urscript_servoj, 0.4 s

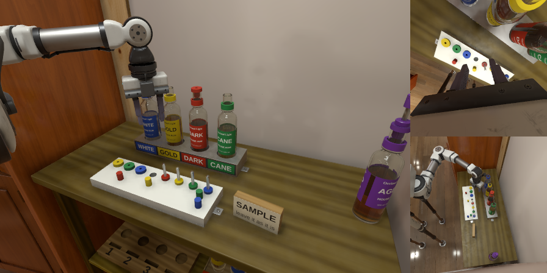R joints -73 94 86 120 85 92 88, 650 93 188, 0 1 -100, 71 -71 0, 47. Torso joints 648. Base. Camera 176 -319 457, 78 40 -48, 44 -90 -4
servoj([-1.2711, 1.6402, 1.4946, 2.0945, 1.4805, 1.6040, 1.5278])
rq_move(145)
set_torso([0.648])
set_base([0.000, 0.000, 0.0000])

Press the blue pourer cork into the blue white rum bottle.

servoj([-1.3935, 1.5387, 1.6731, 2.1932, 1.6637, 1.5109, 1.5504])
set_base([0.000, 0.000, 0.0001])
